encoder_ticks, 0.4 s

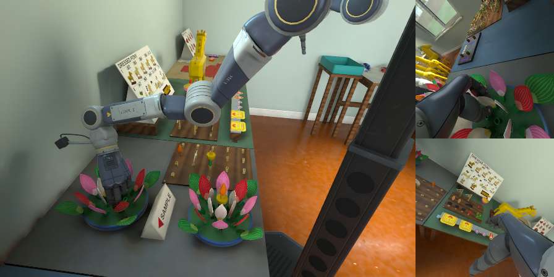R joints 0 105 98 110 -74 -103 -133, 362 -400 401, 0 0 -100, 91 42 0, 96, tips 15 -12 123, 21 106 124, 4 106 125, -13 107 122, -28 104 102. L joints 20 40 30 36 -47 -95 129, 389 485 77, 4 -2 -100, 96 -28 4, 15, tips 14 -30 125, 23 -59 126, 6 -61 125, -10 -40 63, -22 -39 57. Torso joints 706. Base. Camera -132 666 604, 57 -63 -53, -72 -69 5
2046,3242,3167,3303,1204,878,537,96,15,-12,123,21,106,124,4,106,125,-13,107,122,-28,104,102,2270,2508,2389,2453,1518,966,3516,15,14,-30,125,23,-59,126,6,-61,125,-10,-40,63,-22,-39,57,706,0,0,2048

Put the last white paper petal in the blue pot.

2047,3242,3168,3303,1204,878,537,96,15,-12,123,21,106,124,4,106,125,-13,107,122,-28,104,102,2268,2507,2389,2462,1519,961,3512,19,15,-29,125,24,-64,126,6,-63,125,-10,-40,65,-21,-39,59,706,0,0,2048
